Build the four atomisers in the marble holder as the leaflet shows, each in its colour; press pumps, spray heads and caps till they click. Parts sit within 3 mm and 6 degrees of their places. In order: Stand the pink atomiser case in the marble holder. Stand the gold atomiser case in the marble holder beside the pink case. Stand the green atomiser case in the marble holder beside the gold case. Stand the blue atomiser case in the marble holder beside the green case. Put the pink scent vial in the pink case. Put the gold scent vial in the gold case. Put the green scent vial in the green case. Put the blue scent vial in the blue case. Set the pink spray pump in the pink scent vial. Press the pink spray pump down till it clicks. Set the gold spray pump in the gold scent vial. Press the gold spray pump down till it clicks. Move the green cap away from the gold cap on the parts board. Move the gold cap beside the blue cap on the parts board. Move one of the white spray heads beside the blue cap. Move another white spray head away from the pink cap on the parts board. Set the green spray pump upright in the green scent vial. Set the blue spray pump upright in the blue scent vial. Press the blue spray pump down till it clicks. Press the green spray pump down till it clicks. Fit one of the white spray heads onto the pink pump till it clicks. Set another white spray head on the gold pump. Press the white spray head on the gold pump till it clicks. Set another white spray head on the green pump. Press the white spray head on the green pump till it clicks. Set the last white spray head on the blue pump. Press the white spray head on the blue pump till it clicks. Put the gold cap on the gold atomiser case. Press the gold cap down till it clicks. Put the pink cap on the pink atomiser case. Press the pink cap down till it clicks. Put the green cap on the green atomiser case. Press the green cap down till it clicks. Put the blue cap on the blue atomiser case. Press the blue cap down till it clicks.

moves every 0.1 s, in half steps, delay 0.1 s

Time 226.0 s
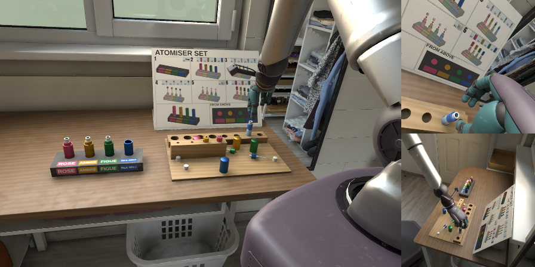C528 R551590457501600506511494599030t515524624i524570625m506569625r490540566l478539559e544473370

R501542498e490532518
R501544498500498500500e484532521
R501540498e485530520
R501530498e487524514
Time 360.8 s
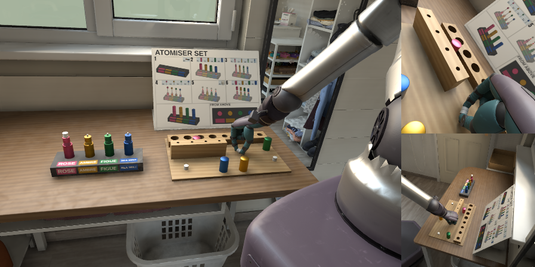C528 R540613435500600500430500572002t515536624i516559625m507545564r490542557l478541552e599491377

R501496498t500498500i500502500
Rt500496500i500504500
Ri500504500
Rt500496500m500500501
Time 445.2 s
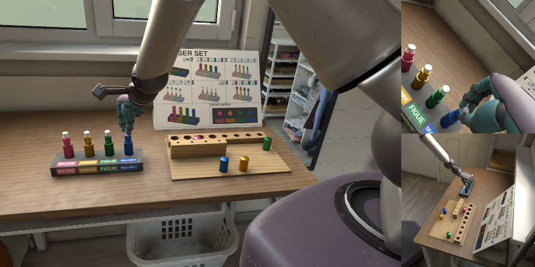C528 R456591417493599513448485584003t516539624i524557625m506557625r490543556l478542551e504476339

R506514496496500498500
R504514500484500491500
R501510503478500486500t500522491
R504510502485500489500
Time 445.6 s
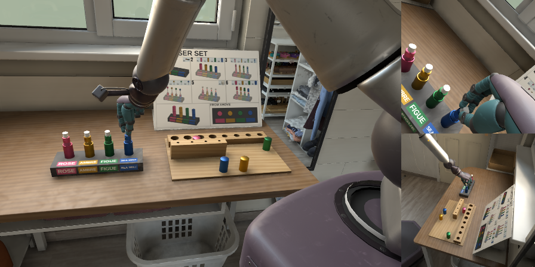C528 R456591417495600508448491585003t516539624i524557625m506557625r490543556l478542551e506476342

R505510498495500496500
hold
hold
R506510496500500500500
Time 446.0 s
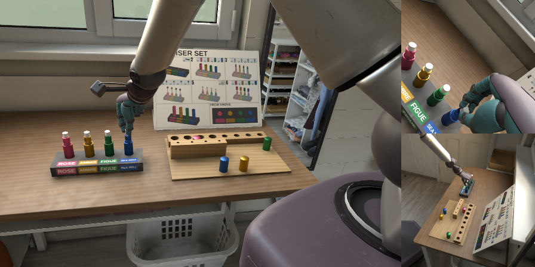C528 R456591417497600507448493585003t516539624i524557625m506557625r490543556l478542551e506476343

hold
hold
R503504497
R503500497
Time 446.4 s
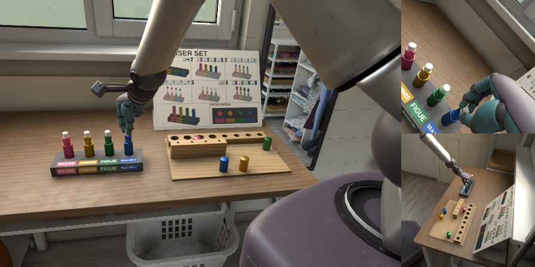C528 R456591417496600507448492585003t516539624i524557625m506557625r490543556l478542551e506476342

R503498499
R503496499
hold
hold
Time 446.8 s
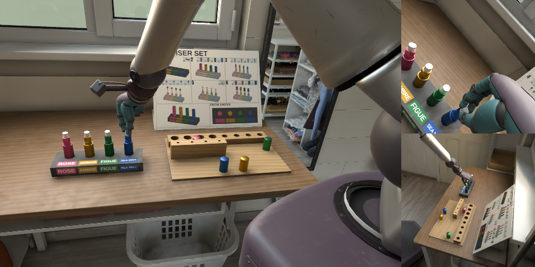C528 R456591417497600506448493585003t516538624i524557625m506557625r490543556l478542551e506475342

Rt498515494i498491497m499492496
hold
hold
Rt500508497i499496498m500496498
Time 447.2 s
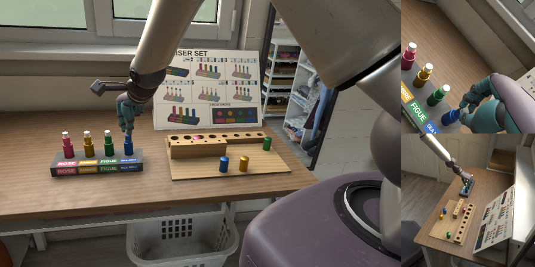C528 R456591417497600506448493585003t515538624i524556625m505557625r490543556l478542551e506475342

Rt501500500i500501500m501500500
Rt501498500i500503500m501502500
Rt501496500i500504500m501504500
Rt500490500i500510500m500510500r500499502l500499501
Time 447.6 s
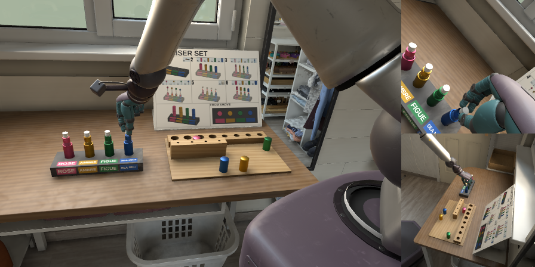C528 R456591417497600506448493585009t516535624i524560625m506559625r490543556l478542551e506475342

Rt499490500i500511500m500511500r500500504l500500503
Rt499493500i500506500m500507500r500499505l500499503
Ri500501500m500501500r500499503l501498506
Rr500497504
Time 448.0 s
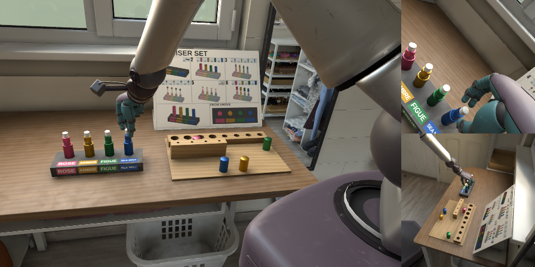C528 R456591417497600506448493585027t515526624i524568625m506569625r490542561l478540555e506475342

Rr500498504
Rl501500502
Rr500500502
Rr500500502l500500501
Rl500500501
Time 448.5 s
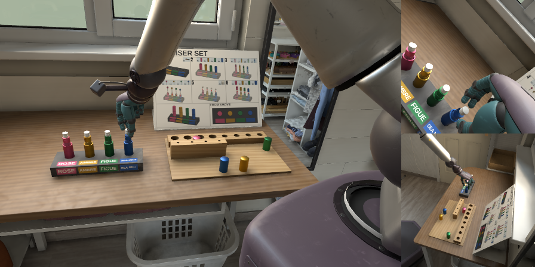C528 R456591417497600506448493585026t515526624i524568625m506567625r490540566l479539559e506475342

R503492499
R503484499
R503468499
R503456499
R503450499
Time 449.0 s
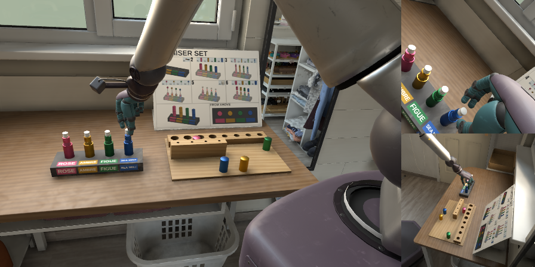C528 R456587417497600506448493585026t515526624i524568625m506567625r490540566l479539560e508473341

R503452499
R503464499
hold
hold
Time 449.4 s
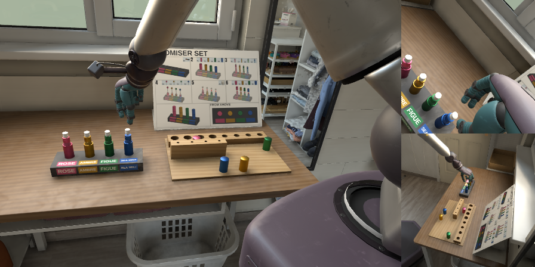C528 R456580417497600506448493585026t515526624i524568625m506567625r490540566l479539560e511469339

hold
hold
R498500499501498503500
R489502495503494508500
R475506493508492517500
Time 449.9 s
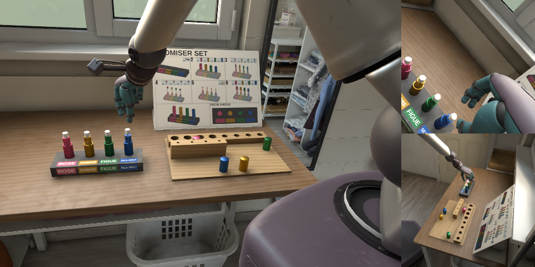C528 R455580417495600507447492584026t515526624i524568625m506567625r490540566l479539560e511469340

R466508494514490523500e504510521
R464506497520492528500e505512528
R475500507527498527500e507512534
R494496515533506523500e507512534
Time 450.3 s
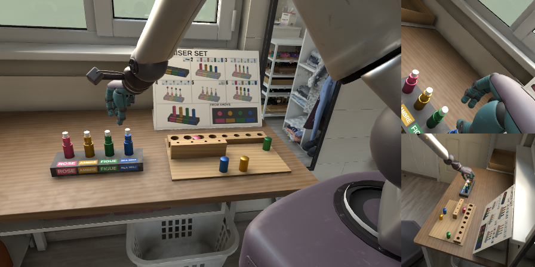C528 R448581417480596517445474580026t515526624i524568625m506567625r490540566l479539560e512471344

R511494520535512515500e508514532
R524496519532516507500e508514527
R528498516523516503500e506510520
R522498510515512500500e503508512
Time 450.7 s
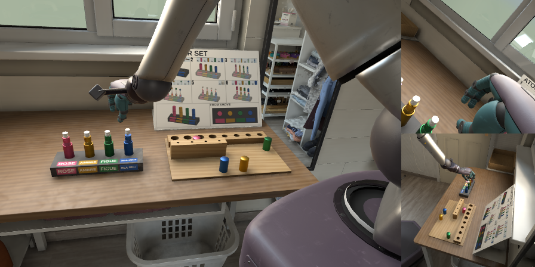C528 R451580421476589538454455577026t515526624i524568625m506567625r490540566l479539560e514473349

Re499504506
R506498501
hold
hold
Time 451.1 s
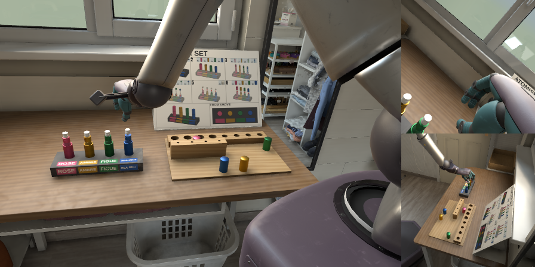C528 R452580422477588541456453577026t515526624i524568625m506567625r490540566l479539560e514473350

hold
Rt506503500i500505501m500501500
Rt530515497i502526500m500517504r500499508l500500501
Rt548535484i503553490m500539503r498512538l499501518
Rt545552468i502562476m499567489r494557553l491525542
Rt519559457i501546476m498563479r493600525l483569534
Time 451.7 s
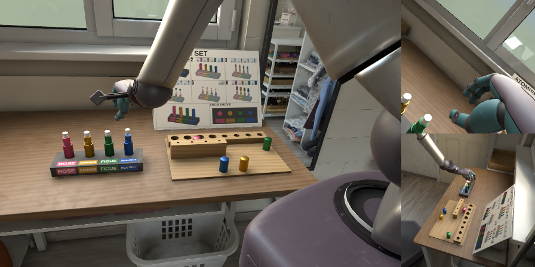C528 R452580422477588541456453577038t554547618i526606623m506594630r489542591l478538570e514473350

Rt493548463i500523483r495588498l483578510
Rt487527479i500509492r498549481l486555488
Rt489510494i500505494m500508492r500513490l498520488
Rt495503499m500507493r499508492l500507493
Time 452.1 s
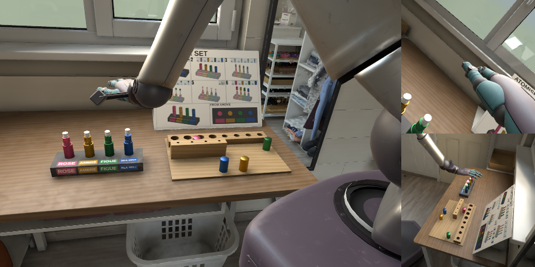C528 R452580422477588541456453577027t559602575i527641601m504647609r483639604l460616592e514473350

R503508499l501506494
R503522499r500504496
R503542499m500501498
R503558499m500502498
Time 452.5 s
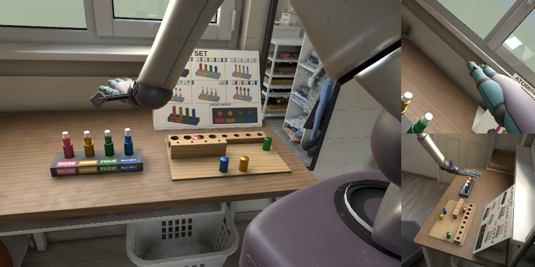C528 R452582422477588541456453577030t556604575i527643597m504654602r482645597l461623585e513475351

R502570501t501500500m500501499
R502580501m500499501
R503580499m500499501
R503576497t498501500m500499501
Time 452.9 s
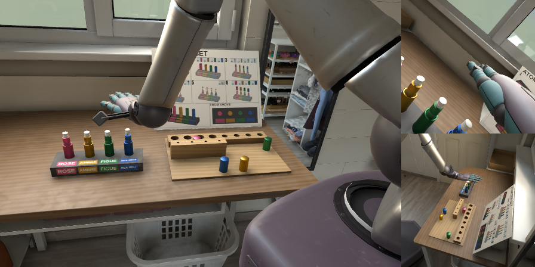C528 R452596422477588541456453577030t557603575i527643597m504654602r483645597l461623585e508486357

R503562499t499500500
R503548499
R503530499
R503518499
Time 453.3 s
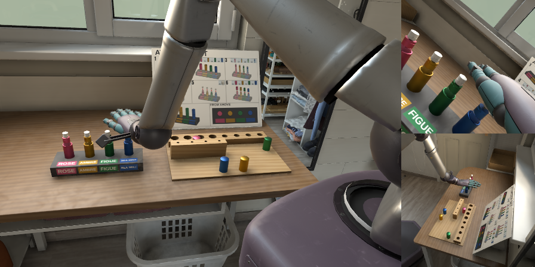C528 R452607422477588541456453577030t555604575i527643597m504654602r483645597l461623585e505494360

R501510498
R501508498
R503508499
R503512499
